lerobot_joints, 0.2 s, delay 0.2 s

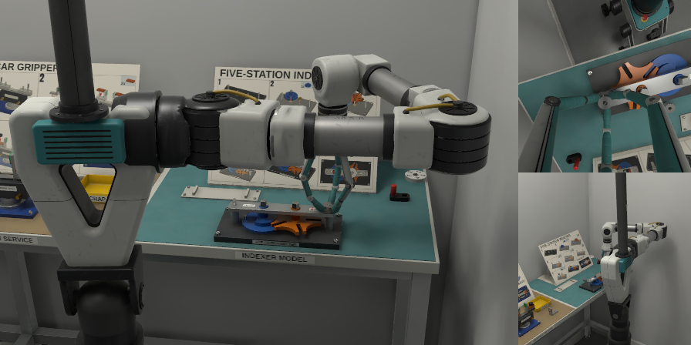R joints 87 106 -82 126 -88 90 166, 289 -436 70, 0 0 -100, 83 55 0, 21, tips 0 -16 198, 17 5 199, -11 12 199. Torso joints 315. Base. Camera -999 -286 766, 90 0 -43, -1 -100 -2
{"j1.pos": 87.0, "j2.pos": 106.0, "j3.pos": -82.2, "j4.pos": 125.7, "j5.pos": -88.2, "j6.pos": 90.1, "j7.pos": 166.2, "grip.pos": 12, "thumb_x.pos": 0.0, "thumb_y.pos": -15.9, "thumb_z.pos": 198.2, "index_x.pos": 16.7, "index_y.pos": 5.2, "index_z.pos": 198.5, "middle_x.pos": -11.5, "middle_y.pos": 12.1, "middle_z.pos": 198.9, "t1.pos": 314.6, "forward.pos": 0.0, "left.pos": 0.0, "turn_left.pos": 0.0}

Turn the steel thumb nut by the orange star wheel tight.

{"j1.pos": 86.9, "j2.pos": 105.9, "j3.pos": -82.1, "j4.pos": 125.8, "j5.pos": -88.1, "j6.pos": 90.1, "j7.pos": 167.7, "grip.pos": 15, "thumb_x.pos": 0.0, "thumb_y.pos": -19.2, "thumb_z.pos": 198.6, "index_x.pos": 19.5, "index_y.pos": 7.7, "index_z.pos": 198.7, "middle_x.pos": -15.6, "middle_y.pos": 12.0, "middle_z.pos": 199.4, "t1.pos": 314.6, "forward.pos": 0.1, "left.pos": -0.1, "turn_left.pos": 0.0}
